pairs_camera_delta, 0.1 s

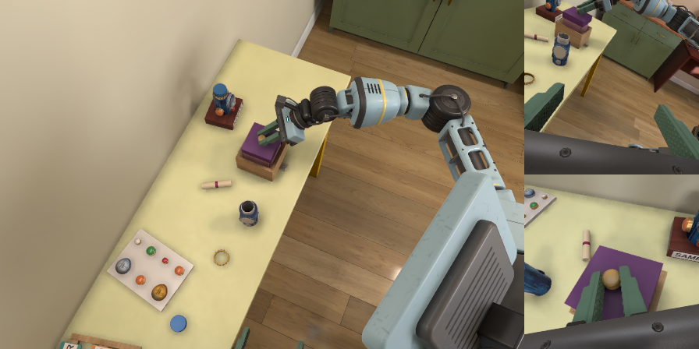R 3 -105 1178, -75 36 56, -16 -91 38, 20. L 22 354 879, 30 -68 67, 95 13 -29, 110. Camera 1179, -3 -40 -92

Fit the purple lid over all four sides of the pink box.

R: position x=+2 y=+1 z=+5 rotation rx=-1.5 ry=-2.7 rz=+1.3 grip=-10
